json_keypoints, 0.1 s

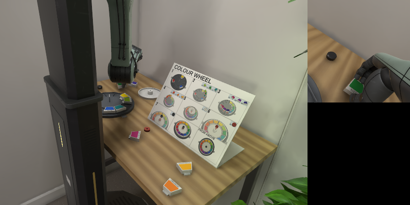R 307 399 38, 1 4 -100, 12 99 4, 35, tips 20 28 148, 31 82 150, 8 82 150, -14 49 75. Base. Camera -352 -742 615, 55 68 -47, 79 -61 5
{"arm": {"points": [305.4, 394.0, 157.4, 303.6, 371.9, 36.3, 309.9, 426.4, 38.7], "thumb": [19.6, 27.7, 148.3], "index": [30.7, 81.7, 150.0], "middle": [8.1, 81.6, 149.8], "ring": [-13.7, 48.6, 75.2]}, "base": [0.0, 0.0, 0.000]}

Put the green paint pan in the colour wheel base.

{"arm": {"points": [305.4, 394.2, 173.9, 304.5, 379.4, 53.2, 309.1, 419.0, 54.9], "thumb": [20.6, 44.0, 144.7], "index": [29.7, 73.8, 148.1], "middle": [7.9, 72.8, 146.9], "ring": [-13.7, 48.4, 73.0]}, "base": [0.1, 0.0, 0.000]}
